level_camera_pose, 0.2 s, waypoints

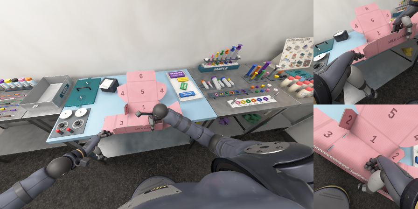R -35 607 336, -9 95 -29, -18 27 94, 55, tips 15 10 124, 21 80 125, 4 80 124, -12 76 121, -27 78 109. L -277 608 212, 42 89 18, 0 20 -98, 96, tips 15 20 119, 21 -113 121, 4 -115 121, -12 -115 117, -28 -112 97. Base. Head -19 50. Camera 1493, 0 76 65, 100 0 0
R491652334491595471482527594055t500500500i500500500m500500500r500500500l500500500 L431652303542589518500520402096t500500500i500500500m500500500r500500500l500500500 B500500500 E500500

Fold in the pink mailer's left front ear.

R492654333491595469482529594055t500501500i500501500m500501501 L436653306542589518500519402096i500496497m500501500l500500499 E501500
